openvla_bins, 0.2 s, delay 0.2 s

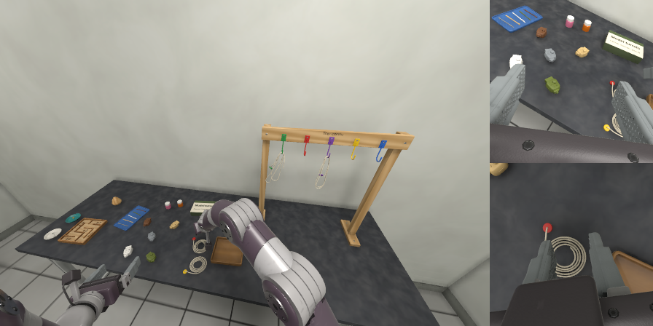R -205 324 810, -29 47 83, 88 -22 43, 38. L -408 338 532, -17 -12 98, 98 -17 15, 94. Base. Head -10 31. Camera 815, 0 -86 -52

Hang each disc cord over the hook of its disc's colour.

125 132 127 126 128 125 103 128 128 128 128 128 128 255 128 128 128 128 128
